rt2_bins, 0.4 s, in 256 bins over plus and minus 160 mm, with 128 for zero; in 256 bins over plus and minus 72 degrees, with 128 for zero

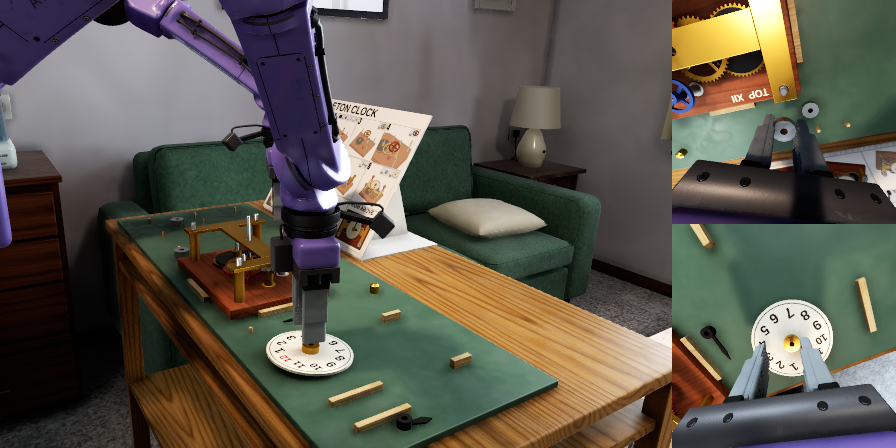R 433 -261 846, 0 1 -100, -27 -96 -1, 40. L 563 69 889, 0 0 -100, 39 92 0, 26. Base. Camera 109 -820 1179, 52 80 -30, 84 -54 3

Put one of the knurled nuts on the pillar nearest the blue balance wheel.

0 128 124 126 127 128 130 147 111 54 142 128 129 149 254 128 128 128
